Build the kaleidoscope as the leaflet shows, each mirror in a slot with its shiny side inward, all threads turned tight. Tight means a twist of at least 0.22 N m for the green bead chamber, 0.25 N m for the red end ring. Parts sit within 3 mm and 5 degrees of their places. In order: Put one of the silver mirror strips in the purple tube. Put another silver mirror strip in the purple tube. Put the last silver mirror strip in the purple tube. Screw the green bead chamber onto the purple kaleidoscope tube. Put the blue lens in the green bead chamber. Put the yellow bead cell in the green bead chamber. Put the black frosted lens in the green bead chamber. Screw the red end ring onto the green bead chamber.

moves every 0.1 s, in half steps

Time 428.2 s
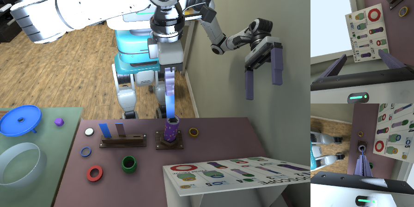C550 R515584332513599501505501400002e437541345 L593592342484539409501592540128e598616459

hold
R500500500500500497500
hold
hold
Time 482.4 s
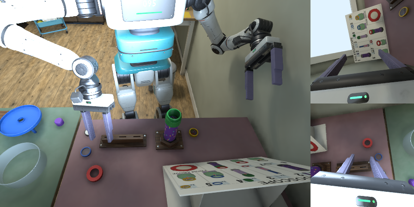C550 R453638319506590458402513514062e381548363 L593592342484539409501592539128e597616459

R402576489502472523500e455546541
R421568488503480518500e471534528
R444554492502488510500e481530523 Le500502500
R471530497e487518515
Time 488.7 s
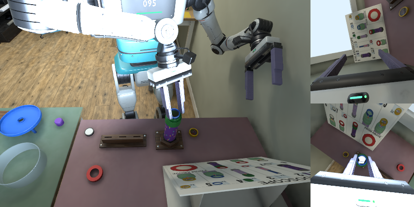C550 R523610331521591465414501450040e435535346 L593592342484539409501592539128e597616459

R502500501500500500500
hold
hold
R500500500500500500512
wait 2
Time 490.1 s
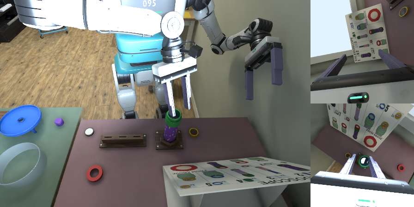C550 R526607332521591464413500450052e439534347 L593592342484539409501592539128e597616459

R591510532497504497507
R592546533497504497500e599520516
R578580529496504499508e590534518
R554604519495504496500
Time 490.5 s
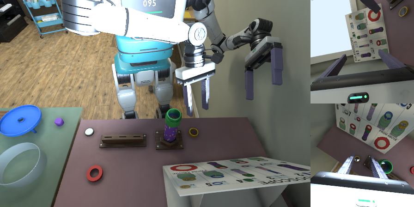C550 R546619340520590461412499453061e460538350 L593592342484539409501592540128e597616459

R537618512495504496500
R523624507495502496500
R516622506495502496500
R507600504
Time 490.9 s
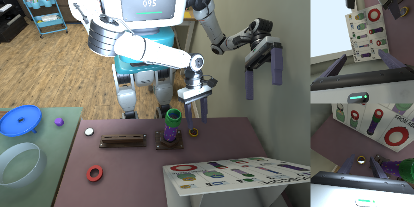C550 R551642341521589459411500455061e470554353 L593592342484539409501592540128e597616459

R503572500498502499500
R500538500
hold
hold
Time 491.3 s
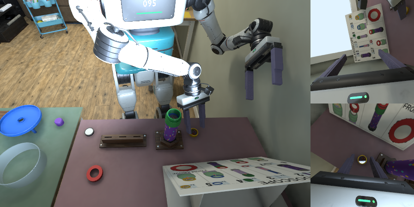C550 R551652341521588458410500456061e472560354 L593592342484539409501592539128e597616459

hold
hold
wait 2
R501512496500500500497
R501524493500500500490
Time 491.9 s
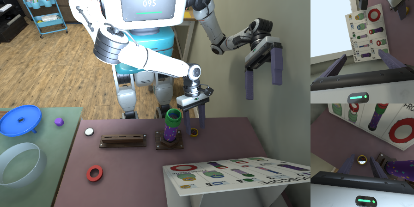C550 R551654341521588458410500456061e472561354 L593592342484539409501592539128e597616459

R500526494
R500522497
R500512497
R500504500
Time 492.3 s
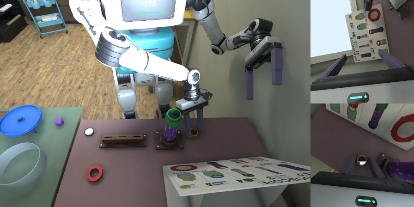C550 R551657340521588458410500456051e472564355 L593592342484539409501592539128e597616459

hold
R500500500500500500484
R500500500
hold
hold
R500500500500500500492
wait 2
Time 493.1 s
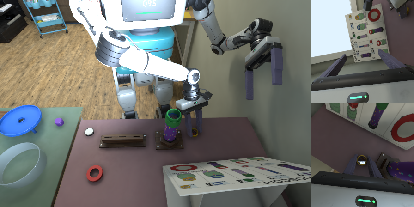C550 R551658340521588458410500456040e472564355 L593592342484539409501592539128e597616459

R500472500
R497440500502498501500e488454490
R493408499506498502500e482436485
R490388497507498504500e470428486
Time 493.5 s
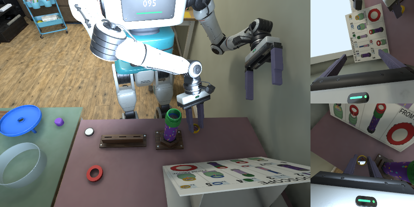C550 R551646340521589459411500455040e469555353 L593592342484539409501592539128e597616459

R481380495507496504500
R471380494506496505500
R457384490508496506500
R442392485509496505500
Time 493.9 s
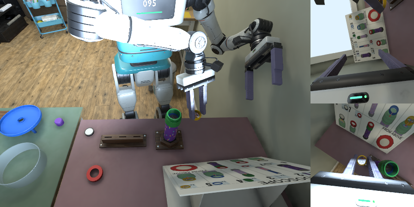C550 R544619339519591464412500452040e459540350 L593592342484539409501592539128e597616459

R421412478507496504500
R407434474507498504500
R416464476506498505500
R435490482505498504500
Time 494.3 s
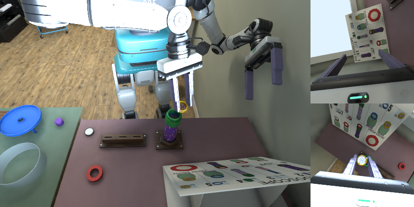C550 R529605334519593469413501450040e440533347 L593592342484539409501592539128e597616459

R463500488
hold
hold
hold
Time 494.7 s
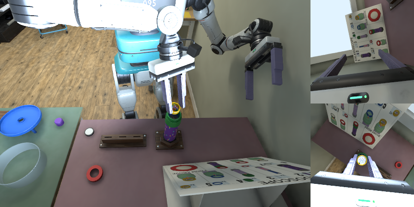C550 R522604332518594471414500449040e436533347 L593592342484539409501592539128e597616459

hold
hold
hold
R501514496
R502526494
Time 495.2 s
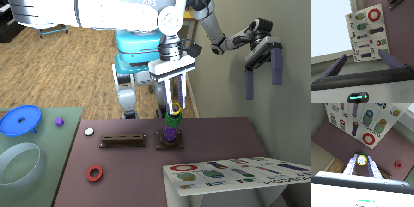C550 R522604332518594470414500450040e436534346 L593592342484539409501592539128e597616459

R501522496
R501512496
R504504495
R505502494498500499500
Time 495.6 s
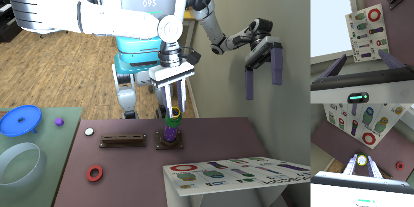C550 R523609331517594471414500450040e437536346 L593592342484539409501592539128e597616459

R503502497493500496500e496492502
R499502502487500494500
R496500502484500491500
R497502503486500491500
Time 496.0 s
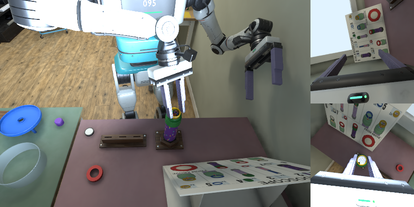C550 R523609331522590463414500450040e435534346 L593592342484539409501592539128e597616459

R499506502492500494500
R500508500
R500506500
hold
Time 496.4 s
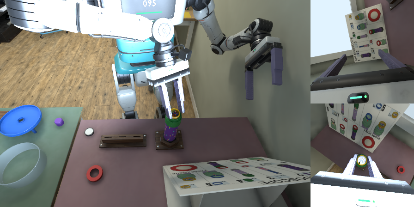C550 R523610331524588460414501450040e434535346 L593592342484539409501592539128e597616459

hold
R500500500500500500512
hold
hold
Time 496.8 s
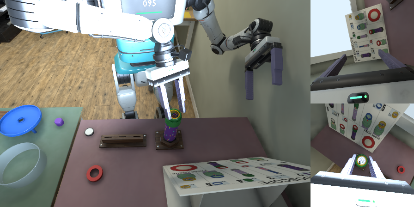C550 R523610331524588460414501450052e434535346 L593592342484539409501592539128e597616459

hold
hold
hold
R487492503500504500500
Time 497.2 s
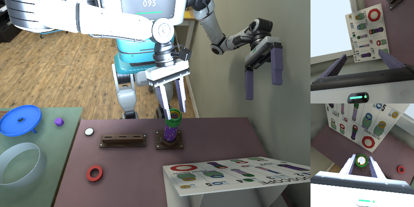C550 R522610331524588460413501450052e434535346 L593592342484539409501592539128e597616459

R468484504502508501500
R435486506504514501500
R404498508507520501503e426490511
R386516511507526501500e413498513
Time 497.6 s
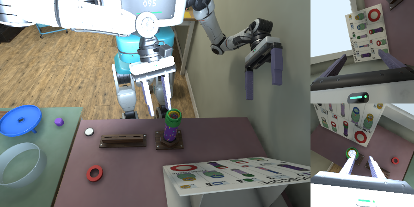C550 R506608332519590460408502461052e423533347 L593592342484539409501592539128e597616459

R379534513507530501506e413512516
R379548513509530502500e414522519
R382554513507530504508e417530521
R383560512506530502500e420536527
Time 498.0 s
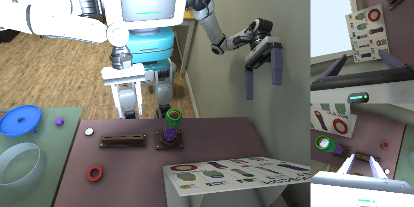C550 R483617334511592461402503480060e403537351 L593592342484539409501592539128e597616459

R386564511506530502500e423536532
R389566511503530503500e431538536
R392570511503530503500e431540541
R393572512503530503500
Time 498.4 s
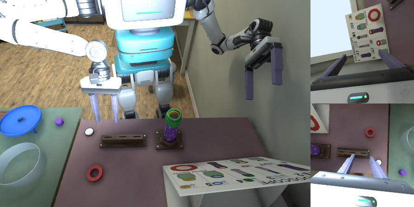C550 R455634337500593463400502506060e386546360 L593593342484539409501592539128e597616459

R396574512502530504500
R403576510500528503500
R411574509500524503500e452544551 Le502500501
R434556507500516503500
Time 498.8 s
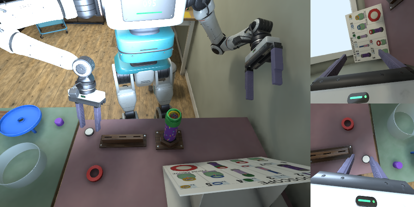C550 R435650339491593465403500526060e374556371 L593592342484539409501592539128e597616459

R459538505499508502500
R483518501
R494506500
hold
hold
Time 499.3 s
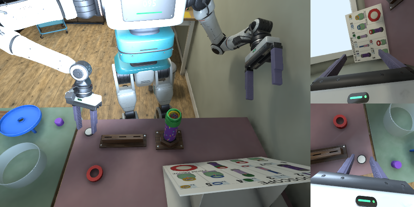C550 R431654339490593464404500527060e371558374 L593592342484539409501592539128e597616459

hold
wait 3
R500510497500500500497
R500520494
R498524496
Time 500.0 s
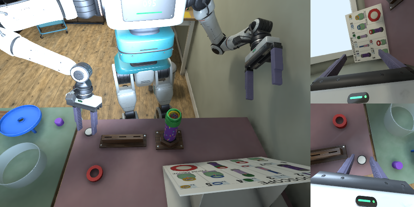C550 R431656339490593464404500527060e372559373 L593592342484539409501592539128e597616459

R498522499
hold
hold
R502500501
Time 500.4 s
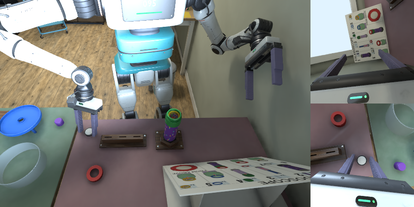C550 R431659338490593464404500527057e373560372 L593592342484539409501592539128e597616459

R500500500500500500478
hold
R500500500
hold
R500500500500500500492
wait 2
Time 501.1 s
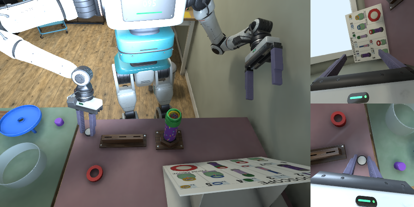C550 R431659338490593464404500527040e373560372 L593592342484539409501592539128e597616459

R508480499503498500500
R520456498503492500500
R545434496504484501500
R570420494506478502500
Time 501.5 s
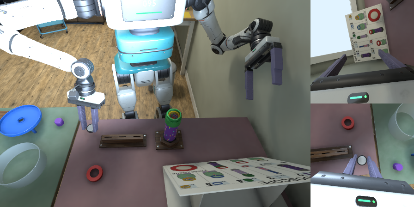C550 R438648338493594466402499519040e373557372 L593592342484539409501592539128e597616459

R587418492507474504500
R597422493509472502500
R603426493507472501500e570456441
R607428491506472500500e573454447
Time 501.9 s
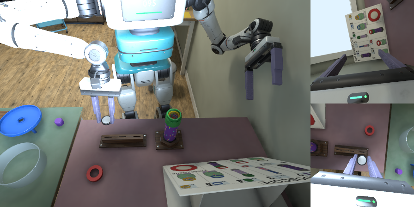C550 R460631336498595470400497498040e386549359 L593592342484539409501592539128e597616459

R608432489506470500500e581460453
R610436490506470500500e583460460
R613438490506472500500
R614442492504472498500
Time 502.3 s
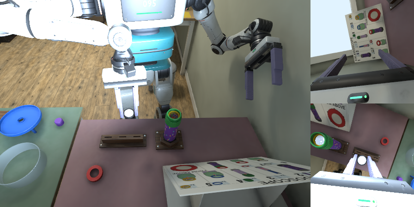C550 R485616335503597475403497476040e405540350 L593592342484539409501592540128e597616459

R616448490504470498500
R617454488503470497500
R620462488503472497500
R616474490503476497500
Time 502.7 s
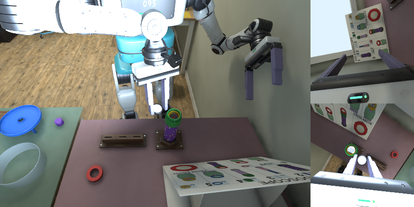C550 R511607333509597479411499455040e427537346 L593592342484539409501592540128e597616459

R592486493501484496500
R562494495498492496500
R529498496
hold
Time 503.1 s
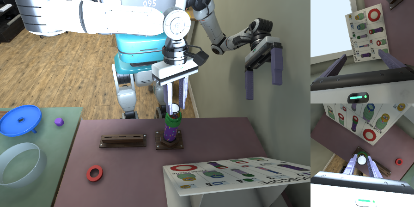C550 R522605332512597480413500450040e439537346 L593592342484539409501592539128e597616459

hold
R498500499500500500500
hold
hold
hold
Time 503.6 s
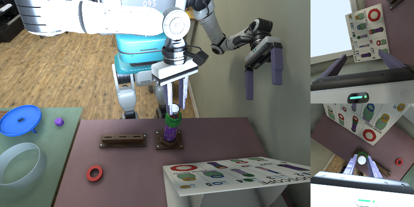C550 R522605332512597480413500450040e439537346 L593592342484539409501592539128e597616459

R501514496
R504526493
R504524495
R501512498
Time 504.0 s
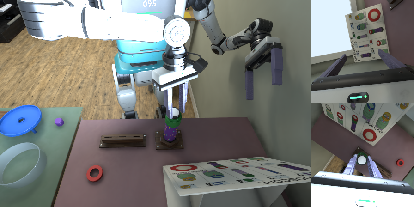C550 R523610331512597480413500450040e440539345 L593592342484539409501592540128e597616459

R503504497
R504502493
R504502495493500496500e496490502
R500502500486500491500
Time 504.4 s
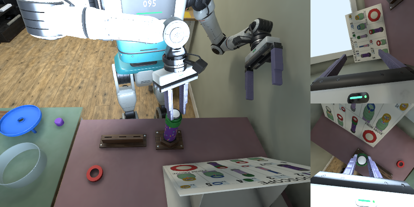C550 R523610330514596476413500450040e440539345 L593592342484539409501592539128e597616459

R497500503484500491500
R497502503486500491500
hold
R500500500498500499500
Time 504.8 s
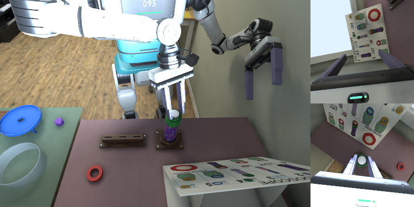C550 R523611331519593469414500450040e436538345 L593592342484539409501592539128e597616459

hold
hold
R500500500500500500512
hold
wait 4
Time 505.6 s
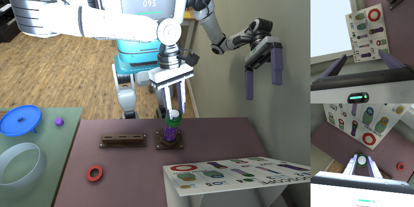C550 R523610331519593469413500450046e436538345 L593592342484539409501592539128e597616459

hold
hold
hold
hold
R491488495496494502500
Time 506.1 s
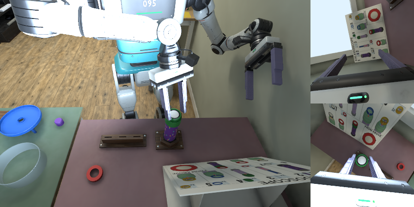C550 R523610331519593469414500449052e436538345 L593592342484539409501592539128e597616459

R476476488493484505503
R454472474489470509500
R432478463486456514508
R415494455485446518500
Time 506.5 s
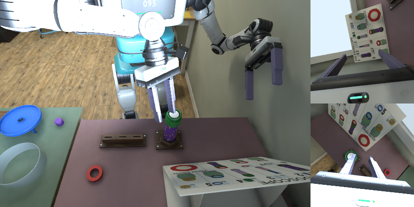C550 R511605324520591465431488429055e425535346 L593592342484539409501592539128e597616459

R409516452486442522515
R411534454488442524500
R411544457489442525506e429516519
R416552460492440528500
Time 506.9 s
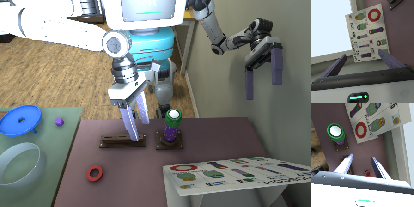C550 R491613314519592465472471408073e407539350 L593592342484539409501592539128e597616459

R420556461495440527506
R420562464501440527500
R422564466504440527503
R425566465507440526500
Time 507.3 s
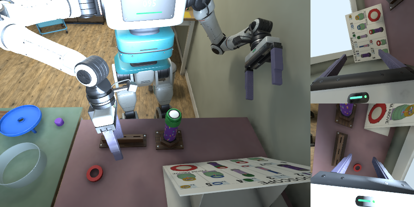C550 R476625307515595473515470406082e398544353 L593592342484539409501592539128e597616459

R426568469511442525500
R429570472513442524500
R433570475516442521500
R437570476519444518500
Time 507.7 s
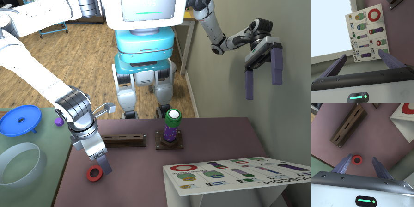C550 R459642299506599490563489423082e398551352 L593592342484539409501592539128e597616459

R440570475518450515500
R453558481514466512500
R471540488508482506500
R484520494
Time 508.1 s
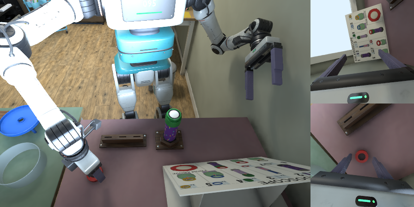C550 R450653296500600501579500438082e404558349 L593592342484539409501592540128e597616459

R496506499499498502500
R500500500
R501498498
hold
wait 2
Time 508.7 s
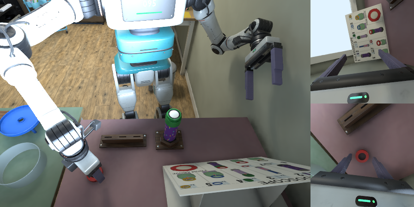C550 R449654296500600500579500438082e404559349 L593592342484539409501592539128e597616459

R500514500500500500496
R498528499500500500489
R498532499e511510496
R500526500
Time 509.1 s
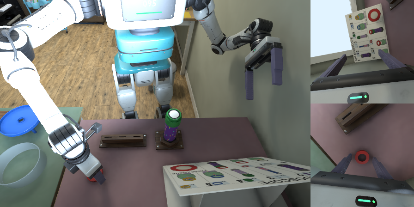C550 R449658296500600500579500438082e406561349 L593592342484539409501592539128e597616459

R500516500
R500506500
hold
R500498500500500500480
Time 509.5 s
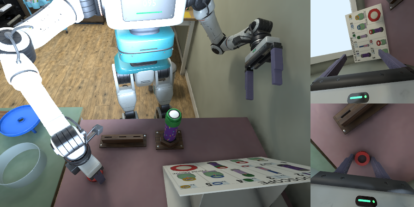C550 R449661296500600500579500439071e406562348 L593592342484539409501592539128e597615459

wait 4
R500500500500500500490
hold
hold
R506484502500496500500
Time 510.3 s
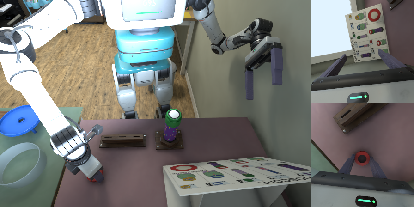C550 R449660296500600500579500439057e406561348 L593592342484539409501592539128e597615459

R513464506500488500500
R530440514502476501500
R549422523503464503500
R568414531505452504500
